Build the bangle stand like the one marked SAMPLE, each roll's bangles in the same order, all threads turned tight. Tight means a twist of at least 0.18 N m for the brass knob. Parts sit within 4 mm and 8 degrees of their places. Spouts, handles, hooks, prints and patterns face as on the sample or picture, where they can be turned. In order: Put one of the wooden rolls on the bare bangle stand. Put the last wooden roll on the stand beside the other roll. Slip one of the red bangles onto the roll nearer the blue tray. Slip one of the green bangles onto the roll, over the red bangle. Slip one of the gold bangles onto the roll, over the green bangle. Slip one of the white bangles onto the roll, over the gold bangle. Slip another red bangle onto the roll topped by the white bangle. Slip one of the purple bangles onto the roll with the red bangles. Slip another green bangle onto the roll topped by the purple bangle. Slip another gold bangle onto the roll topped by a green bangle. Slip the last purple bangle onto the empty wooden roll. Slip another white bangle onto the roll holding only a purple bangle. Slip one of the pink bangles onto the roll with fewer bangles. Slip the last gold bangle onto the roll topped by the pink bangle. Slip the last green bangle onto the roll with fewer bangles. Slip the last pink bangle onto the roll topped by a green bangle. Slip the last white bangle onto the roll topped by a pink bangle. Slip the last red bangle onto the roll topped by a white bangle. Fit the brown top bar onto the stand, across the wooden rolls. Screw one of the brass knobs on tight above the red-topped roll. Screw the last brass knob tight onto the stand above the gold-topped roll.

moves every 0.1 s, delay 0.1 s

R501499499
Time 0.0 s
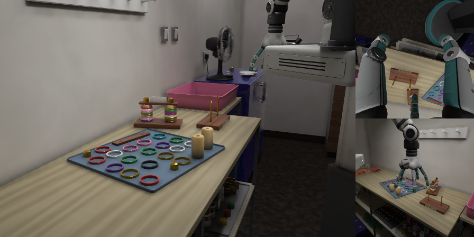C515 R601538598500600500412500453158t500410647i585472647m553573647r447573647l415472647e612404526

B500501504
B500503513
B500505527
B500507540
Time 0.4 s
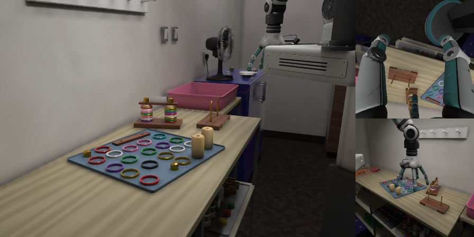C515 R598538597500600500413500451158t500410647i585472647m553573647r447573647l415472647e611404526

B501510552
B501512561
B500513568
B500514573
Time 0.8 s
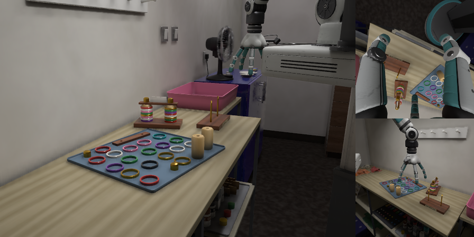C515 R574538589500600500422500437158t500410647i585472647m553573647r447573647l415472647e600404522

B500515575
B500515575
B500514572
B500512566
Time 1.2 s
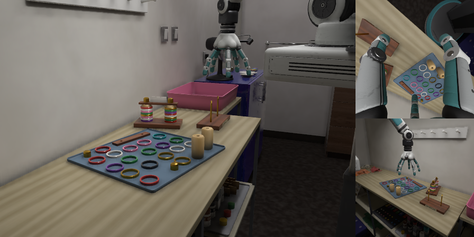C515 R544538570500600500438500422158t500410647i585472647m553573647r447573647l415472647e585403511

B500511558
B500509548
B500507537
B500504524
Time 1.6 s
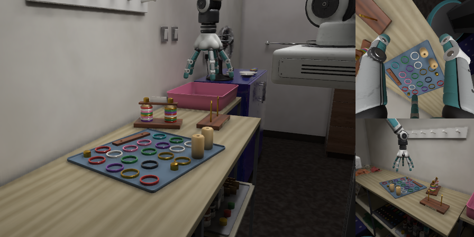C515 R525538553500600500452500412158t500410647i585472647m553573647r447573647l415472647e574404501

B500502511
hold
hold
hold
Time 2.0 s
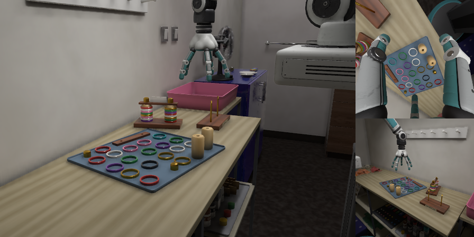C515 R522538550500600500454500411158t500410647i585472647m553573647r447573647l415472647e572404498

hold
hold
R501501500
R501505500e500506500
R501512500e500514499
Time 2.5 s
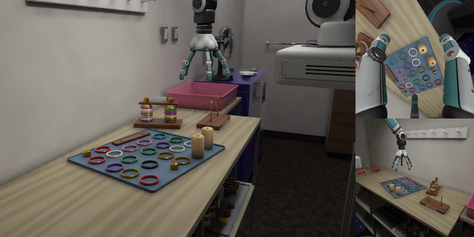C515 R522539550500600500454500411158t500410647i585472647m553573647r447573647l415472647e572404499

R502519499e500520500
R501524499e498522502
R501524500e498522502
R501522500e499522501
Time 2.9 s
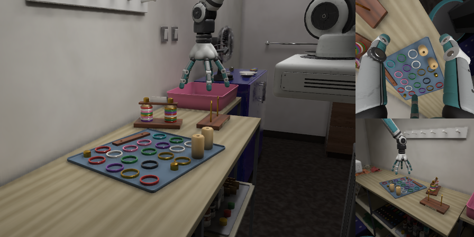C515 R522548550500600500454500411158t500410647i585472647m553573647r447573647l415472647e571411499

R501520500e500521500
R502519500e500520500
R501518500e500519500
R501517500e501519499
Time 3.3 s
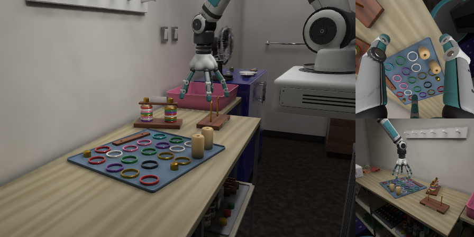C515 R522557550500600500454500411158t500410647i585472647m553573647r447573647l415472647e571420499

R501518500e500520499
R501519500e500520500
R501518500e500520499
R501513500e503518497
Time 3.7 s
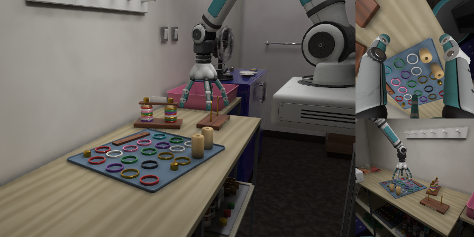C515 R522566550500600500454500411158t500410647i585472647m553573647r447573647l415472647e571429499

hold
hold
hold
hold
